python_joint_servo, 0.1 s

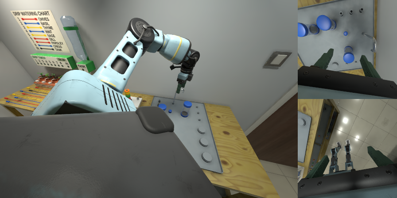R joints 105 39 -56 131 -71 115 -85, 325 -168 348, 0 0 -100, 0 -100 0, 110. L joints -32 134 23 71 -53 69 -58, 538 502 241, -2 3 -100, 87 50 0, 76. Torso joints 461. Base. Head 66 39. Camera 114 78 609, 32 71 -63, 91 -41 0
right.servo_j([1.841, 0.683, -0.981, 2.280, -1.245, 2.014, -1.489])
right.gripper.move(0.110)
left.servo_j([-0.557, 2.345, 0.404, 1.243, -0.917, 1.208, -1.008])
left.gripper.move(0.076)
torso.move(0.461)
base.move(0.000, 0.000, 0.000)
head.move(1.151, 0.686)

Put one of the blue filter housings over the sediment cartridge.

right.servo_j([1.849, 0.680, -0.977, 2.279, -1.238, 2.016, -1.483])
left.servo_j([-0.690, 2.420, 0.503, 1.130, -0.886, 1.198, -0.954])
torso.move(0.459)
